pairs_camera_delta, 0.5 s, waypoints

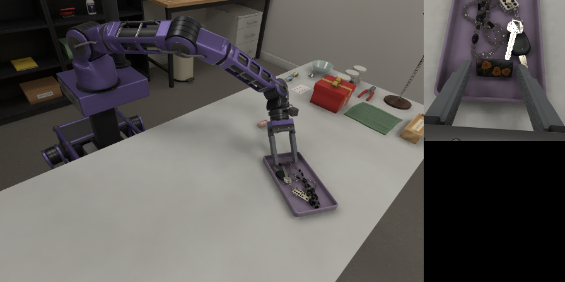R 249 65 881, 12 99 -6, -97 11 -22, 60. Camera 1370, 6 -77 -64

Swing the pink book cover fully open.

position x=+0 y=-21 z=-10 rotation rx=+0.2 ry=+0.0 rz=+0.1
